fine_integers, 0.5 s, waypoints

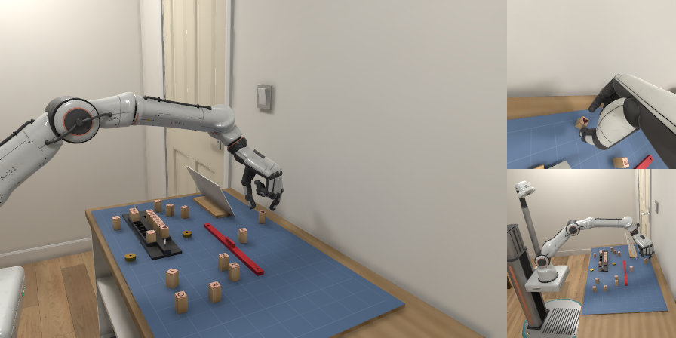R 857 119 74, 0 0 -100, 84 -54 0, 25, tips 21 35 176, 21 99 178, 9 62 105, -14 57 94, -30 55 84. Base. Camera 344 -891 489, 41 87 -26, 91 -42 3
85654,11931,7391,27525,15080,5,2450,2115,3465,17645,2138,9889,17825,915,6201,10488,-1394,5749,9370,-3022,5512,8418,0,0,0

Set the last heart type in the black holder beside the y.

85731,11935,4991,27559,15068,-14,97,2125,5092,17651,2246,8302,17838,890,6243,10465,-1405,5780,9322,-2983,5505,8421,10,-3,1
